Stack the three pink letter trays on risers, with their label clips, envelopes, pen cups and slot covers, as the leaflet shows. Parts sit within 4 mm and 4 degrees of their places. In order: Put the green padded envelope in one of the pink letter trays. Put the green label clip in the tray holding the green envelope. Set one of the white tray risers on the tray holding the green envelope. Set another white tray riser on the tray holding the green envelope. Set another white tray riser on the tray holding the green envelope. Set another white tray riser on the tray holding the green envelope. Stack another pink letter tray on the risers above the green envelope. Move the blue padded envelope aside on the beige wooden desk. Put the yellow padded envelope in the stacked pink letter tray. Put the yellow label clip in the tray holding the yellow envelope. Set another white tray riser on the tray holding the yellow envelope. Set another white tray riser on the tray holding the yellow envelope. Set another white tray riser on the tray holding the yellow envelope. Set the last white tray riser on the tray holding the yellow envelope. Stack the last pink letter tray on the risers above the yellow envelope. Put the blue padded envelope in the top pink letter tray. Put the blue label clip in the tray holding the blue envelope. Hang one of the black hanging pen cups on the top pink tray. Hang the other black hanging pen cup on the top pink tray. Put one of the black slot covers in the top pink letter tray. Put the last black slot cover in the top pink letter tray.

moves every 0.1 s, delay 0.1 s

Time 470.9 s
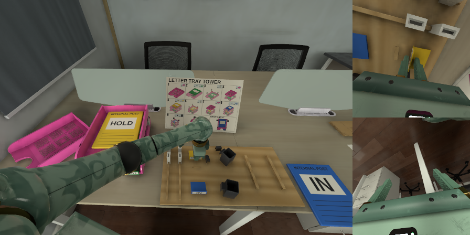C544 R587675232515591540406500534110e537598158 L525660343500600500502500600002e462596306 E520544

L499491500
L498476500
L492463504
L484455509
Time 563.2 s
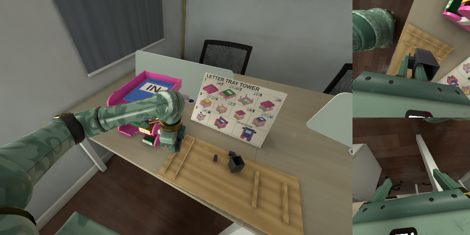C544 R587675232515591540406500534110e537598158 L499621330507600499527499596017e424579318 E520544

B500507491
B499514482
B499522473
B500530464
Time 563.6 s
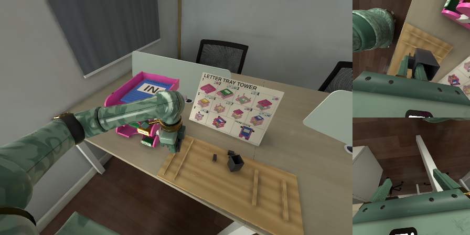C544 R587675232514591540406500534110e538598158 L499621330507600499527500596017e424579317 E520544

B500536456
B500541449
B500545444
B500549440
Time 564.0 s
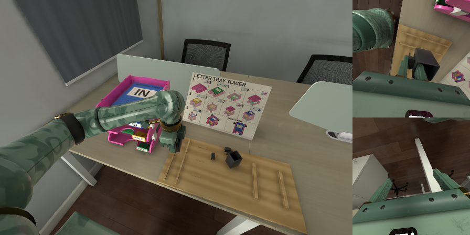C544 R587675232514590540406500534110e540598158 L499621330507600499527499596017e424579316 E520544

B500550438
L500500500 B501551437
B501552437
B501551438
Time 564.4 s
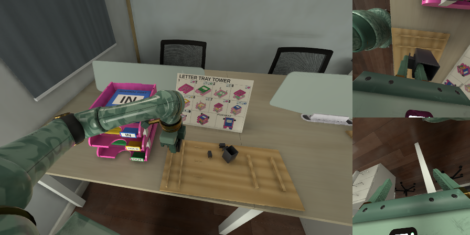C544 R587675232514590540406500534110e541598158 L499621330507600499527499596017e424579316 E520544

B500547441
B500543446
B500538453
B500533459
